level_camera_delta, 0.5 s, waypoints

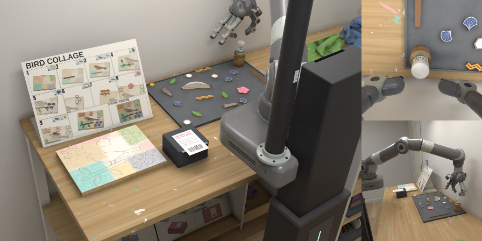R 283 983 1931, 0 100 0, -85 0 -52, 45, tips 0 -35 158, 30 124 157, 0 33 160, -30 125 157. Base. Camera 1136, 2 60 80, 100 -3 0

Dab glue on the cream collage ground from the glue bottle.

R502558499500500500501t500500500i500500500m500501500r500500499 B500500500
